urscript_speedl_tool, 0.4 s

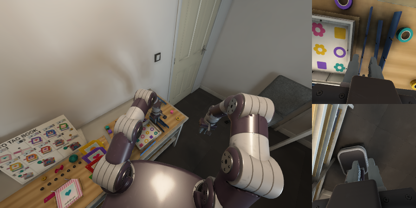R 331 690 359, 0 100 0, 98 0 -21, 20. L 2 807 525, 0 100 1, 77 -1 64, 24. Base. Camera 1711, 0 74 67, 100 0 0

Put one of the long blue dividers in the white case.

speedl(in_tool([0.000, 0.000, 0.000, 0.00, 0.00, 0.00]), a=5) # right
rq_move(201) # right
speedl(in_tool([-0.007, -0.005, 0.029, 0.00, 0.00, -0.02]), a=5) # left
rq_move(190) # left
set_base([0.000, 0.000, 0.000])
